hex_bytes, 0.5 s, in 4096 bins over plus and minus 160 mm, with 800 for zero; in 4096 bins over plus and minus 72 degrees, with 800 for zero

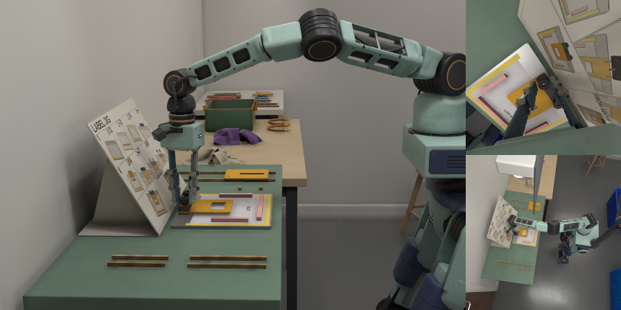R -132 457 1531, -1 100 0, -92 -1 39, 34. Base. Camera 514, 0 23 97, 100 2 0

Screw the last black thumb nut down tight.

7FE805803800807267FFE800800800
